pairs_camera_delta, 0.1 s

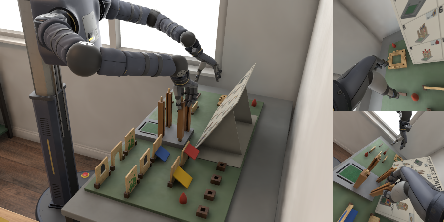R 56 -26 1270, -1 87 49, 36 -45 82, 17, tips 15 31 124, 21 63 126, 4 63 125, -13 57 122, -28 59 109. L 200 -157 1645, -2 88 48, -100 3 -9, 88, tips 15 5 125, 21 -97 127, 4 -99 125, -12 -100 122, -28 -100 105. Base. Camera 784, 2 -88 -48

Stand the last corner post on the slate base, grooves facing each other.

R: position x=+0 y=+2 z=+1 grip=-15 thumb thumb_x=+2 thumb_y=+15 thumb_z=-5 index index_x=-1 index_y=-10 index_z=-3 middle middle_x=+0 middle_y=-6 middle_z=-2 ring ring_x=+0 ring_y=+0 ring_z=+0 little little_x=+0 little_y=+0 little_z=+0 | L: position x=+0 y=+0 z=+0 grip=+1 thumb thumb_x=+0 thumb_y=+0 thumb_z=+0 index index_x=+0 index_y=-4 index_z=-2 middle middle_x=+0 middle_y=-1 middle_z=+0 ring ring_x=+0 ring_y=-1 ring_z=+0 little little_x=+0 little_y=-1 little_z=+0 | base forward=+0 left=+0 turn_left=+0.0
